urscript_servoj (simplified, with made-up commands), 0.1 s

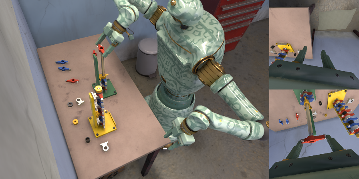R joints 139 34 -95 123 110 -102 121, 526 -101 342, 67 2 -74, -2 100 1, 81. L joints 142 108 -116 138 110 -97 50, 403 403 179, 41 -8 -91, 21 98 1, 48. Torso joints 193. Base. Camera 759 621 1018, -32 -51 -80, -90 44 8
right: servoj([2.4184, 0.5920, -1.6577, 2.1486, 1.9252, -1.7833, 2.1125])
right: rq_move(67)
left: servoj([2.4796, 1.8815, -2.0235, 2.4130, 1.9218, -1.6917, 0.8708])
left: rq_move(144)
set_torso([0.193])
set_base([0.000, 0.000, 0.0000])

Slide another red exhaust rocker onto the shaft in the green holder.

right: servoj([2.3854, 0.5935, -1.6789, 2.1816, 1.8705, -1.7704, 2.1438])
right: rq_move(90)
left: servoj([2.4795, 1.8803, -2.0240, 2.4129, 1.9214, -1.6913, 0.8717])
set_base([0.000, 0.000, 0.0002])
